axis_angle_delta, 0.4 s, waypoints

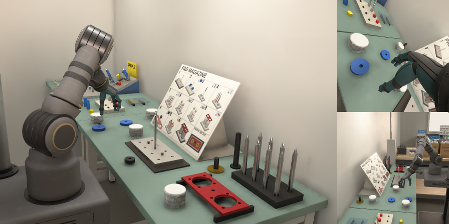R 348 445 948, 0 -1 -100, 89 45 -1, 68, tips 13 -1 105, 20 79 105, 5 80 105. Base. Camera -48 -817 1340, 45 85 -29, 89 -46 3

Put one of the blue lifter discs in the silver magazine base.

position: -2.8 5.7 -3.9; rotation: 0.16 -0.01 0.99 3.3; gripper: 6.8; thumb: 0.0 0.0 0.0; index: 0.0 0.0 0.0; middle: 0.0 0.1 0.0
base: 0.0 0.0 0.0
